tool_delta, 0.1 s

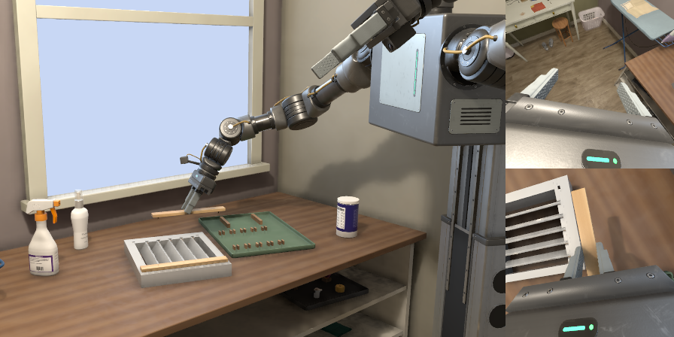R -204 520 1809, -47 86 -18, -36 0 93, 25. L 108 21 808, -76 61 -23, -11 23 97, 110. Base. Camera 630, 0 21 98, 100 -1 0

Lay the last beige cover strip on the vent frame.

R539471525500501501475 L500500500 B500500500
